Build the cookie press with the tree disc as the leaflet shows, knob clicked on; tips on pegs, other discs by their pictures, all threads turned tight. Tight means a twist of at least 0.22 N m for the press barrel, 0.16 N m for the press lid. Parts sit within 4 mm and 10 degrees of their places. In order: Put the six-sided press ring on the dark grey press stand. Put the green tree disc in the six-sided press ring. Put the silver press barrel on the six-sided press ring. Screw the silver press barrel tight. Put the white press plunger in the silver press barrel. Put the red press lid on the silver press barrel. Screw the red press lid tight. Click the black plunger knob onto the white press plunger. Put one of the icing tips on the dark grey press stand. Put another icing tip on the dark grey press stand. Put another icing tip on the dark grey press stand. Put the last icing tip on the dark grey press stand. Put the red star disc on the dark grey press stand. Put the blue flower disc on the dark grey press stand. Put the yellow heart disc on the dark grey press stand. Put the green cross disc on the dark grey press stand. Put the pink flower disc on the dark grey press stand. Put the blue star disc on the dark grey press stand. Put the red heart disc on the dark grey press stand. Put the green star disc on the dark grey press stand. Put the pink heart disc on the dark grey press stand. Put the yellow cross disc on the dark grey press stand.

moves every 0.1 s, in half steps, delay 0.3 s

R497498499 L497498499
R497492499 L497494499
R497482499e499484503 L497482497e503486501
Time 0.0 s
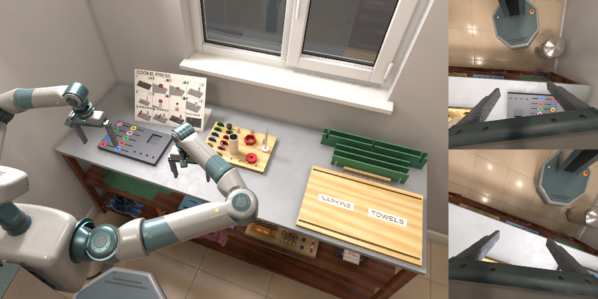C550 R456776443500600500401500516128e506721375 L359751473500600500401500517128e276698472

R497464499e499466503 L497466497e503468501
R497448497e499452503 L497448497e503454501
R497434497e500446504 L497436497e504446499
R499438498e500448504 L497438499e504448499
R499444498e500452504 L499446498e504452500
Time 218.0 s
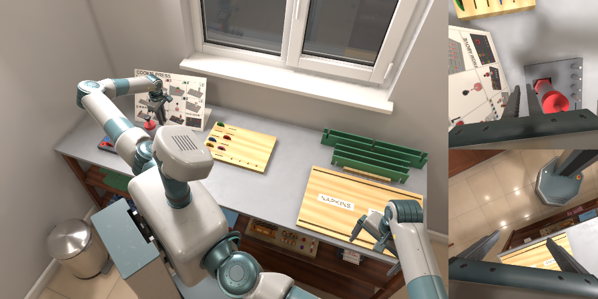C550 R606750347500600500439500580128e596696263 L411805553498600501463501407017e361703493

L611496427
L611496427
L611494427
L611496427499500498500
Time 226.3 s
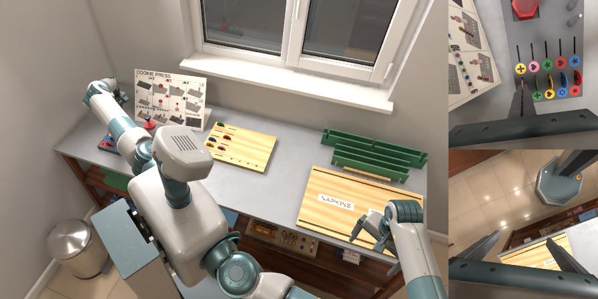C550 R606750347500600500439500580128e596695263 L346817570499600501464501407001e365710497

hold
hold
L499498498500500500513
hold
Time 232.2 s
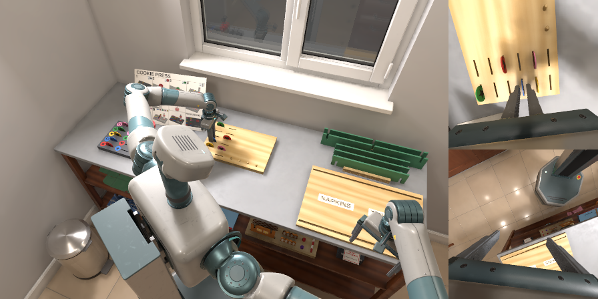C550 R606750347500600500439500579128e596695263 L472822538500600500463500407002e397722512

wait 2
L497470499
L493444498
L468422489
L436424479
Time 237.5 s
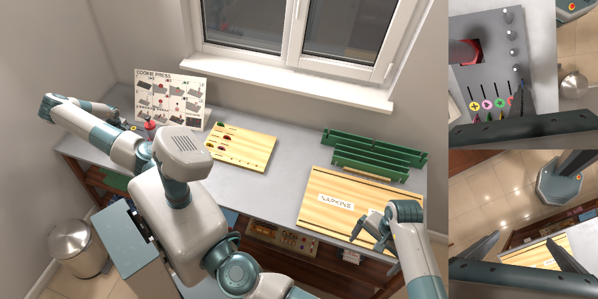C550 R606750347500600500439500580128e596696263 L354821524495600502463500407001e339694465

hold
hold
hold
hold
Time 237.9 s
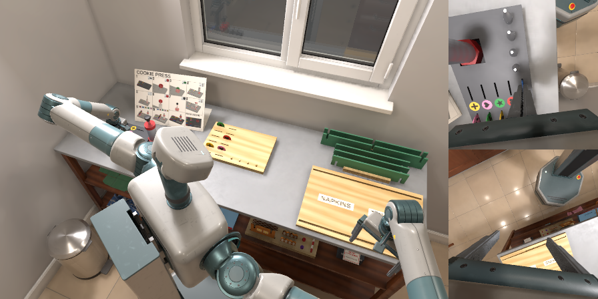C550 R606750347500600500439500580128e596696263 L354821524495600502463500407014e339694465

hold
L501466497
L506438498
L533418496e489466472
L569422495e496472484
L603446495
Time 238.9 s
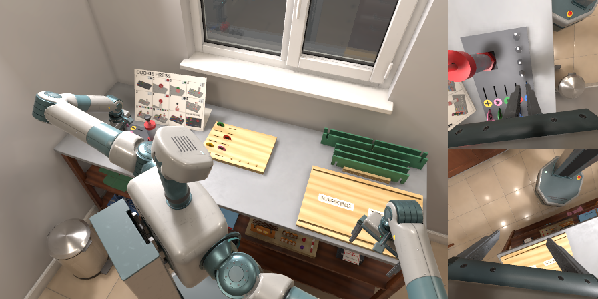C550 R606750346500600500439500580128e596696263 L367806524495600502463501407014e339688463

L637494495499500498500
L636494497
L635496500499500496500
L636496503
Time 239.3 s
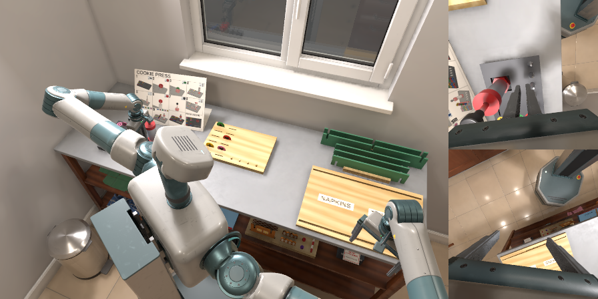C550 R606750347500600500439500579128e596695263 L388806523496600502463500407014e343690471

L636496508
L635496512
L637496516499500498503
L636496519
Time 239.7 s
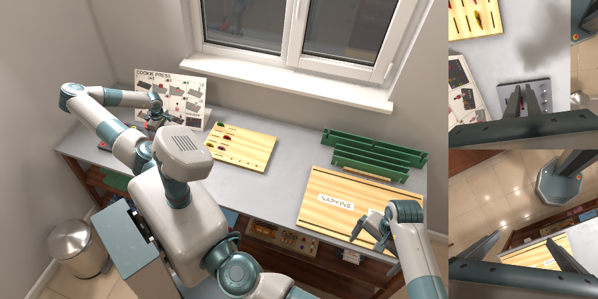C550 R606750347500600500439500580128e596695263 L415805524497600501464500407014e354699486

L635496523
L632494526501500497500
L632494531
L631494533501500497500
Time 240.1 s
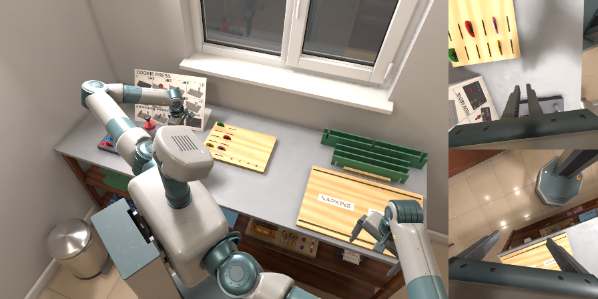C550 R606750347500600500439500580128e596695263 L437805526498600501464500407017e365705497

L631496535e619536553
L631496535499500498500
L629496536
L615514531501500497500
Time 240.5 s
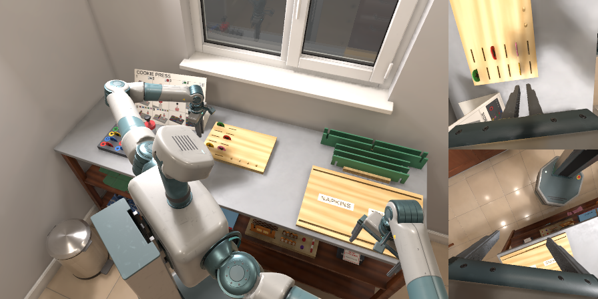C550 R606750347500600500439500580128e596695263 L461804532498600501464500407017e383714508

L593534524
L560552516
L529556508
L507542502
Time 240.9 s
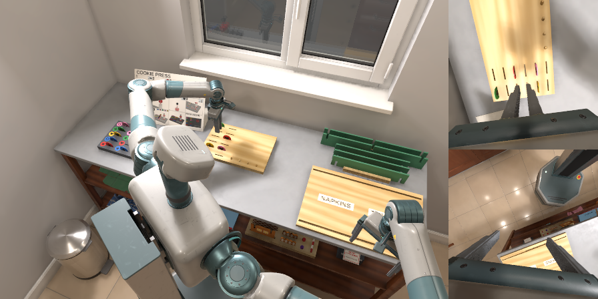C550 R606750347500600500439500579128e596695263 L484805538499600500464499407017e404720515

hold
hold
hold
hold
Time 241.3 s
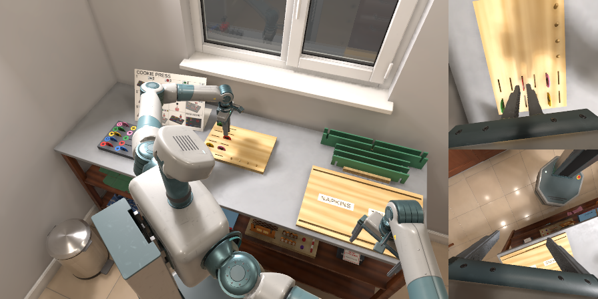C550 R606750347500600500439500580128e596695263 L492814541499600500464500407017e413725516

hold
hold
L498498501
hold
L498498501
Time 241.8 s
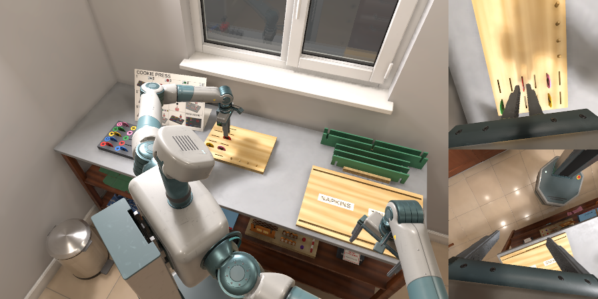C550 R606750346500600500439500580128e596695263 L491815541500600500464500407017e413725516

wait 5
L499514498
L499530498500502500500
L499540498
L501538497499502498500
L501524497
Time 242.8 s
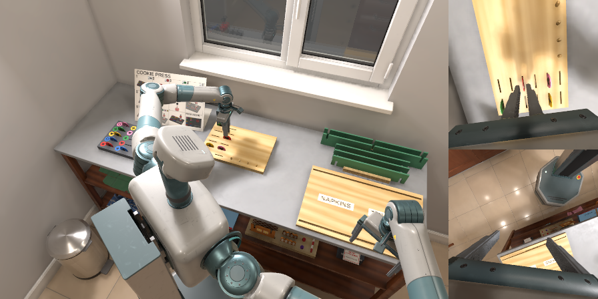C550 R606750346500600500439500580128e596695263 L491815541500600501464500407017e413725516

L499510498
hold
hold
L497498499500500500483
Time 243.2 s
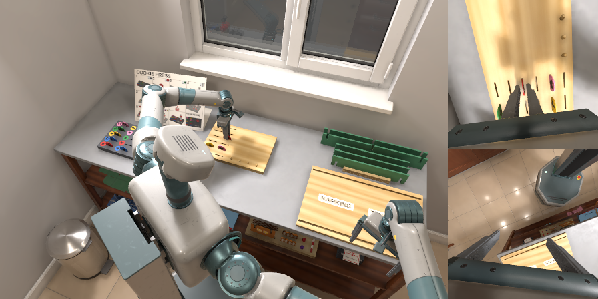C550 R606750347500600500439500580128e596695263 L492822541500600500463500407017e414728516

hold
hold
L499498498
hold
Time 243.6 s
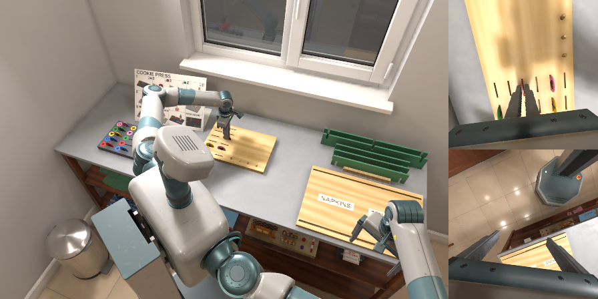C550 R606750346500600500439500580128e596695263 L492822541500600500463500407001e414728516

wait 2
L497468499
L492438495
L465420486
L431426471
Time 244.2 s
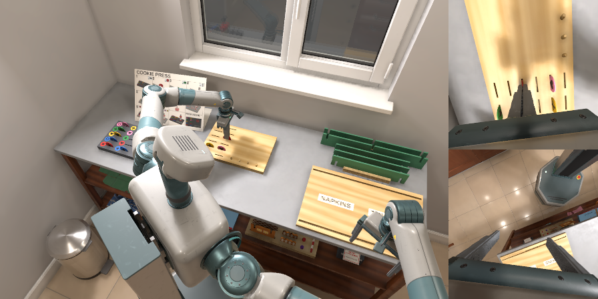C550 R606750347500600500439500580128e596696263 L492821541500600500463500407001e414728516

L400448461
L383472453
L374490450
L371494449
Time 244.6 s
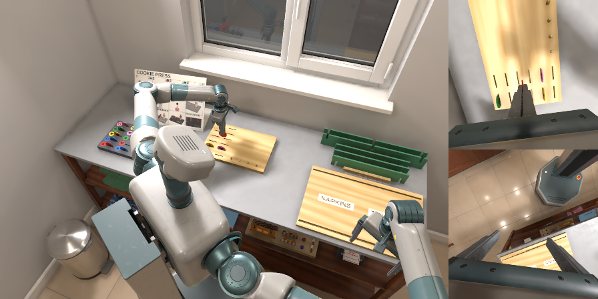C550 R606751347500600500439500579128e596695263 L484810538500600500463501407001e406723515

L372494451499500503500
L371494453
L370494458
L366494464
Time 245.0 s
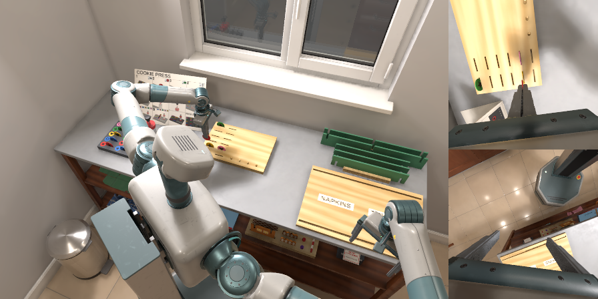C550 R606750347500600500439500580128e596695263 L459807528500600501463501407001e381714506

L365492472e410450432
L364492479
L365494488500498500500
L363494495
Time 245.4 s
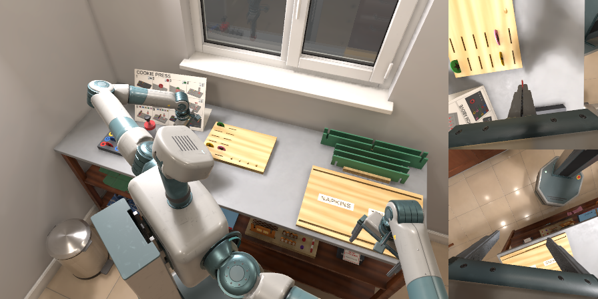C550 R606750347500600500439500580128e596695263 L439807522500600501463501407001e367707498

L364494503499498503500
L365492511e449462434
L367494521e458468441
L367492527e461476442
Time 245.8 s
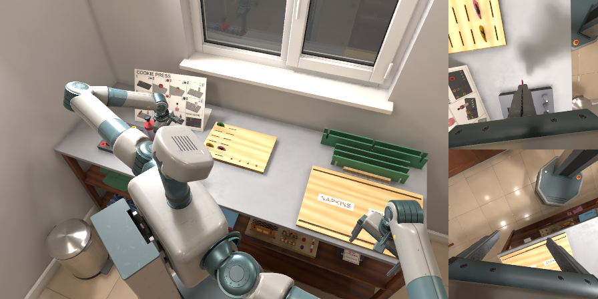C550 R606750347500600500439500580128e596695263 L412806521500600501463500407001e350695481

L367494532
L367492534
L367494534
L370496535e482498470
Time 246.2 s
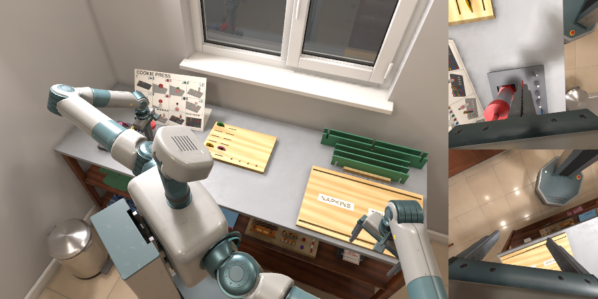C550 R606750347500600500439500580128e596695263 L391805524499600500464500407001e344691473

L383512530e487514483
L405532526
L439550515
L469556508503500503500
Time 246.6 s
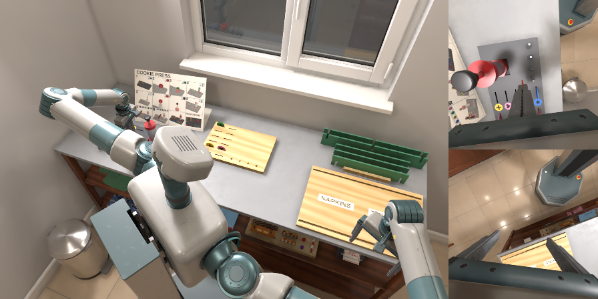C550 R606750347500600500439500580128e596695263 L368804531499600500464500407001e341689467

L490540502
hold
hold
L499498496
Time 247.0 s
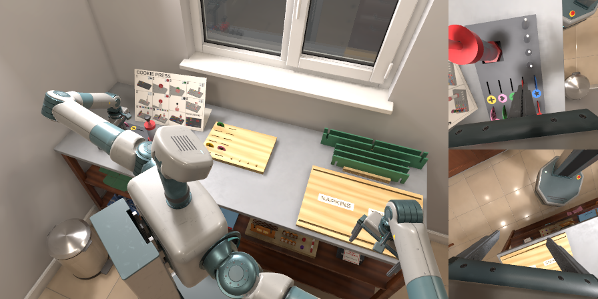C550 R606750347500600500439500580128e596695263 L358813533499600500464500407001e341693468

hold
hold
hold
hold
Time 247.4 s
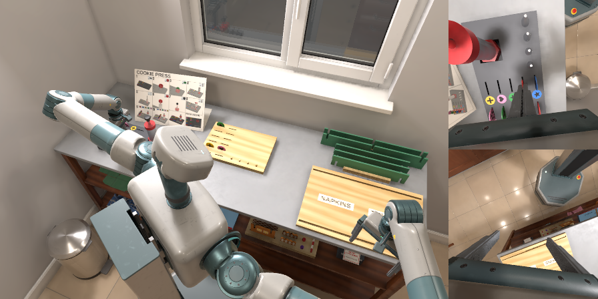C550 R606750347500600500439500579128e596695263 L357815533498600501464500407001e341694469

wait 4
L500504500499500498500
L500510500
L500518500
L501522497
L499526498
L499526498
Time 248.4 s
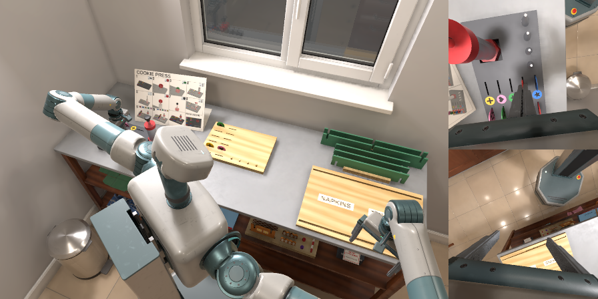C550 R606750347500600500439500580128e596695263 L357816534499600501464500407001e342695470

L499516498
hold
L499500498
hold
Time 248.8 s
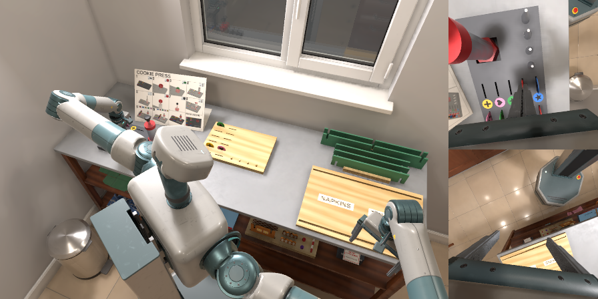C550 R606750347500600500439500580128e596695263 L357821534499600500464500407001e343696472

hold
hold
hold
L501498497
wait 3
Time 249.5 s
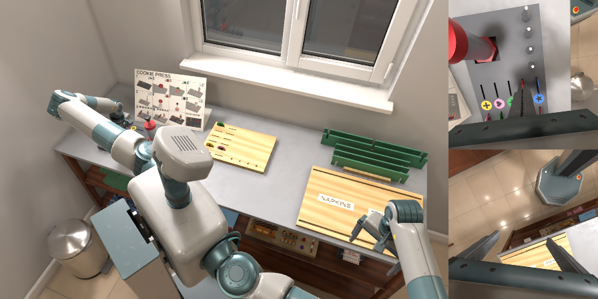C550 R606750347500600500439500580128e596695263 L357821534499600500464500407001e343696472

L499498498500502500513
hold
hold
hold
hold
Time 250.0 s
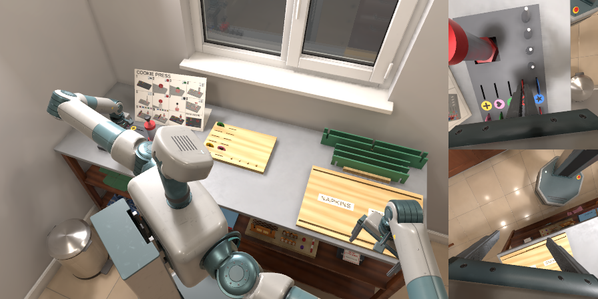C550 R606750347500600500439500580128e596695263 L357821534499600500463500407014e343696472

hold
L499470498
L503440497e482482469
L516408492
L535398485
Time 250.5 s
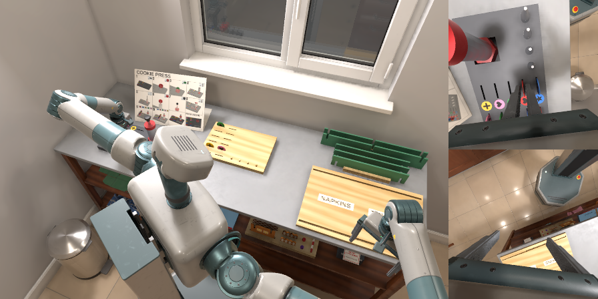C550 R606750347500600500439500580128e596695263 L358821534499600500463500407014e343696472

L565414473
L593440462
L613470461e507486506
L623488468499500498500
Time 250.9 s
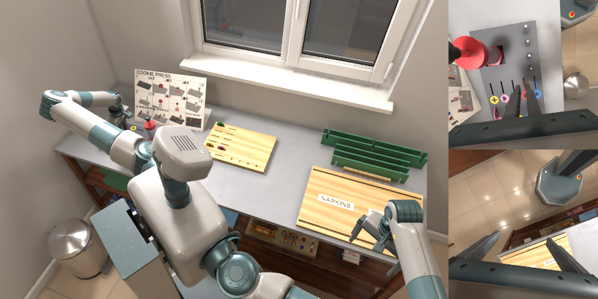C550 R606750347500600500439500580128e596695263 L361806532499600501463500407014e340691466

L627496479
L628498492
L628498504
L627498518
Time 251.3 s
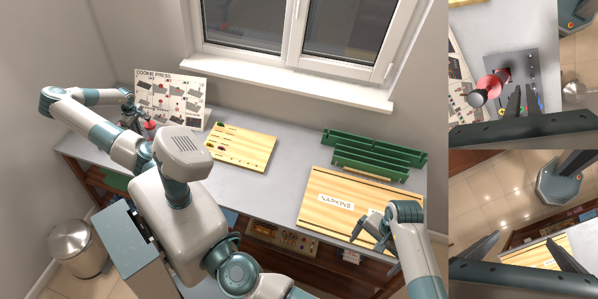C550 R606750347500600500439500580128e596695263 L381801526499600501463500407014e341687466

L625498529e552548574
L623500536e559554576
L622498543
L619498549499500498503
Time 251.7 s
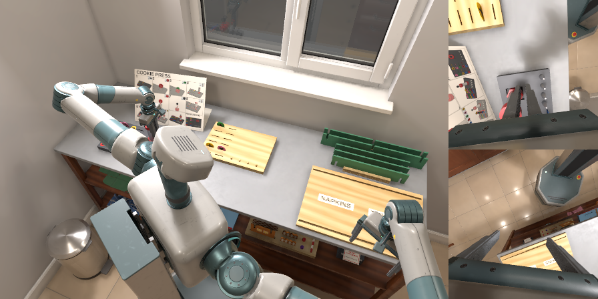C550 R606750347500600500439500579128e596695263 L407801529499600500463500407014e350693481

L617498554
L614498557
L614498557
L614498557
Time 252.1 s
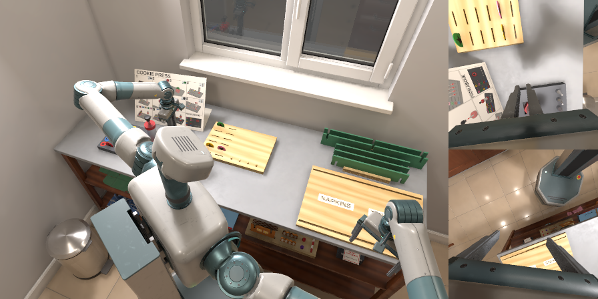C550 R606750347500600500439500579128e596696263 L426801536499600500463500407017e359701491

L615498559
L615498559e606540554
L614498557
L614498557
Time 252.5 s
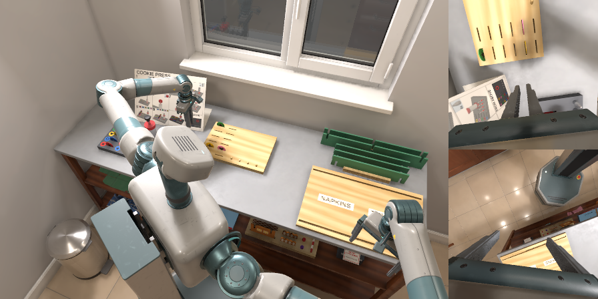C550 R606750347500600500439500580128e596696263 L446801547500600499463499407017e374710503

L611504556504500499500
L606514554
L585534542
L561554530
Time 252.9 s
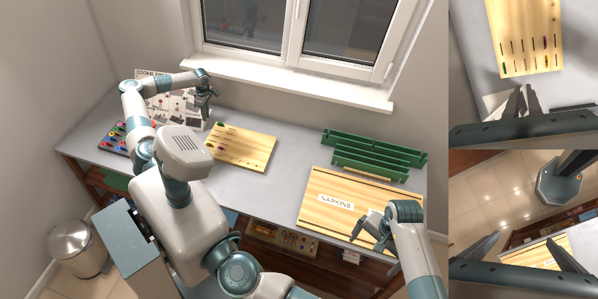C550 R606750347500600500439500580128e596695263 L469801559500600499463499407017e399719514

L532564518
L512562508
L501540502
L497518499
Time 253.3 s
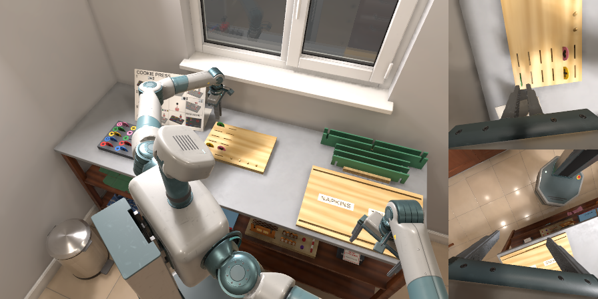C550 R606751347500600500439500580128e596695263 L482808565500600500463500407017e412723516

L499502498
hold
hold
hold
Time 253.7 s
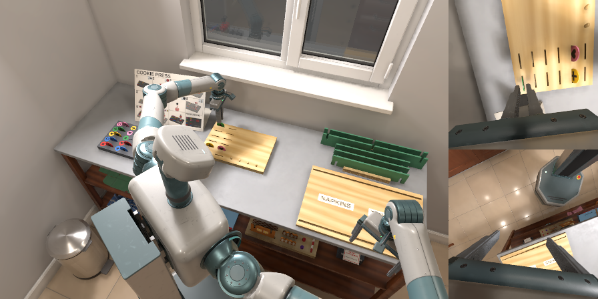C550 R606750347500600500439500580128e596695263 L482815566500600500463500407017e415727516

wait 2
L499514498
L501530497498500501500
L501540497
L501536497
L499522498
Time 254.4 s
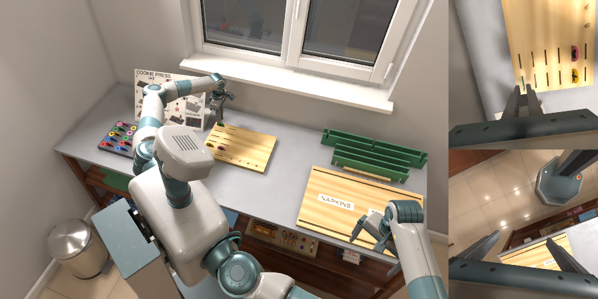C550 R606750347500600500439500580128e596695263 L482815566500600501463501407017e415727516

L499508498
hold
hold
L499498498500500500483
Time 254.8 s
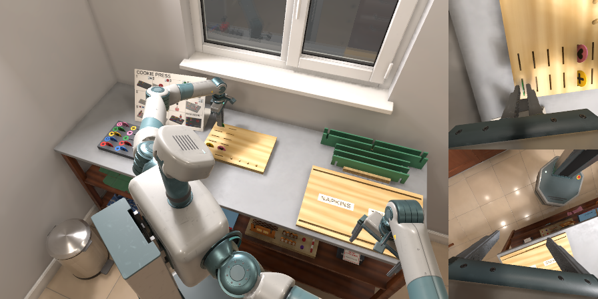C550 R606750347500600500439500579128e596695263 L483822566500600500463500407017e418731516

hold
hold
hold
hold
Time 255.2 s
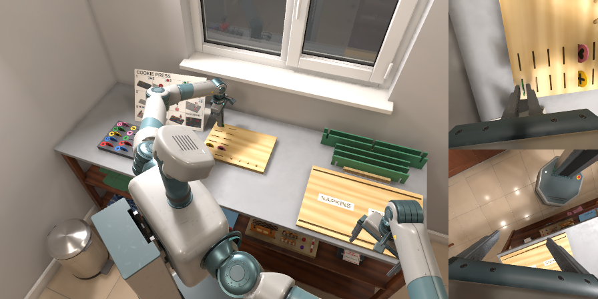C550 R606750347500600500439500580128e596695263 L483822566500600500463500407001e418731516

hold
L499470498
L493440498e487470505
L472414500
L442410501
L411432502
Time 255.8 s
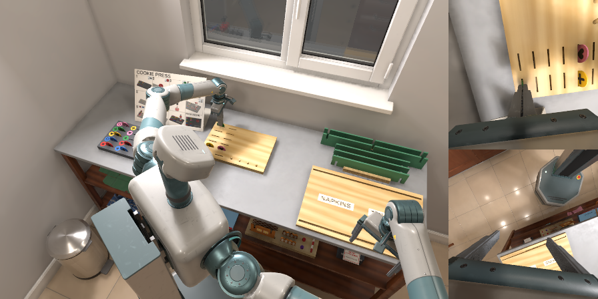C550 R606750347500600500439500580128e596695263 L483820566500600500463500407002e417729516

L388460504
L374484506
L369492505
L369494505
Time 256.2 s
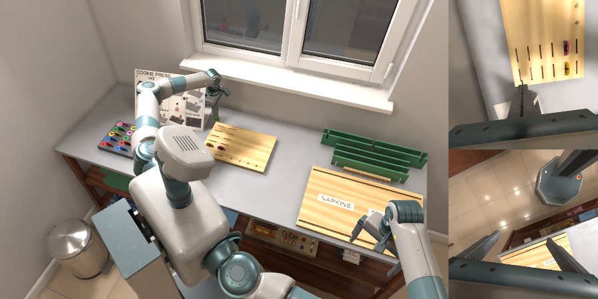C550 R606750346500600500439500579128e596696263 L475807566500600500463500407002e408722516

L369496505
L369496505
L369496505
L367494504
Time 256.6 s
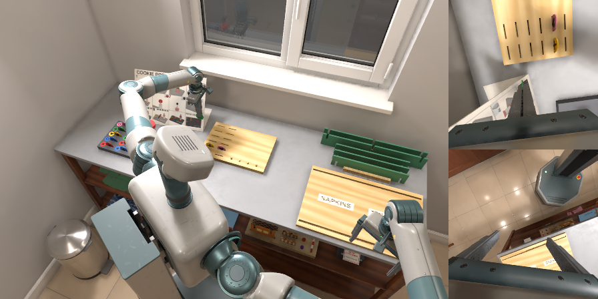C550 R606750347500600500439500580128e596696263 L449805567500600500463500407001e387716509

L368494503501498502500
L367494500
L370496496
L370496490
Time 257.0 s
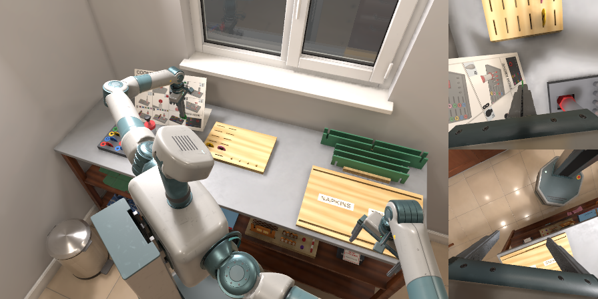C550 R606750347500600500439500580128e596696263 L426805569500600500463500407001e375711503

L369494484
L370494473e445468457
L374494463e445466451
L383494446
